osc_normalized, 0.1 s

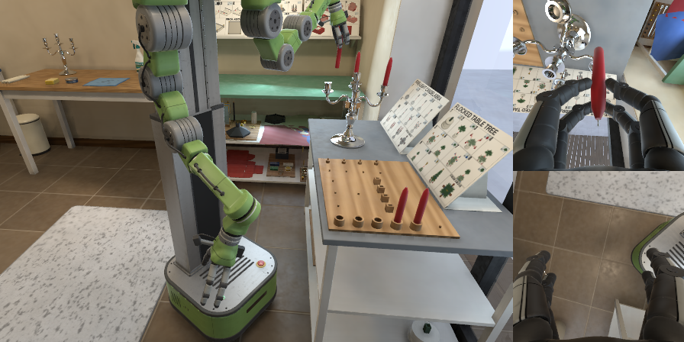R 339 -326 680, -20 -35 -92, -75 65 -8, 126, tips 18 -74 147, 18 74 147, -18 74 147, -18 -74 147. L 110 782 1181, 26 23 -94, -66 75 0, 16, tips 19 15 147, 18 -16 147, -18 -10 145, -18 10 145. Base. Camera 838 -697 1379, -57 66 -49, 76 65 -1

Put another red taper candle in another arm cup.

[0.002, -0.005, -0.004, 0.000, 0.000, 0.000, -1.00, 0.000, 0.000, 0.000, 0.000, 0.000, 0.000, 0.000, 0.000, 0.000, 0.000, 0.000, 0.000, 0.004, -0.011, 0.005, 0.000, 0.000, 0.000, 1.00, 0.000, 0.000, 0.000, 0.000, 0.000, 0.000, 0.000, 0.000, 0.000, 0.000, 0.000, 0.000, 0.037, -0.154, 0.000]
